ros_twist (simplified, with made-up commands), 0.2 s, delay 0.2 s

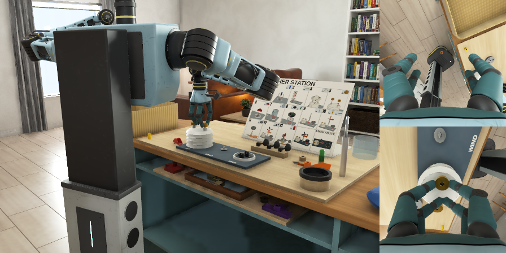R 399 -75 984, -2 -2 -100, -99 13 1, 20, tips 18 -19 131, 19 17 131, -19 7 127, -19 -6 127. L 369 356 1187, 0 0 -100, 73 -68 0, 94, tips 19 55 131, 19 -55 131, -19 -55 131, -19 55 131. Base. Camera -804 -669 1292, 86 46 -23, 47 -88 -2

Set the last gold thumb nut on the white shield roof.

right_twist: {linear: {x: 0.020, y: -0.039, z: 0.000}, angular: {x: -0.01, y: 0.00, z: -2.21}}
right_gripper: {position: 0.005}
right_thumb: {thumb_x: 0.000, thumb_y: 0.000, thumb_z: 0.000}
right_index: {index_x: 0.000, index_y: 0.000, index_z: 0.000}
right_middle: {middle_x: 0.000, middle_y: 0.000, middle_z: 0.000}
right_ring: {ring_x: 0.000, ring_y: 0.000, ring_z: 0.000}
left_twist: {linear: {x: 0.000, y: 0.000, z: 0.000}, angular: {x: 0.00, y: 0.00, z: 0.00}}
left_gripper: {position: 0.095}
left_thumb: {thumb_x: 0.000, thumb_y: 0.000, thumb_z: 0.000}
left_index: {index_x: 0.000, index_y: 0.000, index_z: 0.000}
left_middle: {middle_x: 0.000, middle_y: 0.000, middle_z: 0.000}
left_ring: {ring_x: 0.000, ring_y: 0.000, ring_z: 0.000}
cmd_vel: {linear: {x: 0.000, y: 0.000}, angular: {z: 0.00}}
